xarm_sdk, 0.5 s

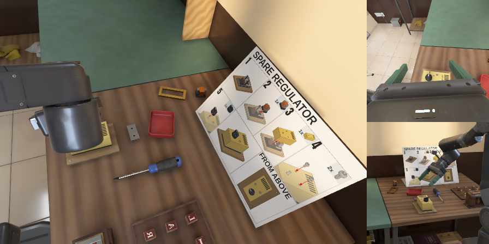R 319 -349 920, 74 23 -64, 28 -96 -3, 110. Camera -70 -470 1363, 52 -27 -81, -30 -95 12
arm.set_servo_cartesian([318.8, -349.2, 920.1, -177.3, -50.4, 14.0])
arm.set_gripper_position(850)

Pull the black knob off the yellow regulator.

arm.set_servo_cartesian([317.4, -345.6, 917.0, -191.0, -42.8, 34.4])
arm.set_gripper_position(442)
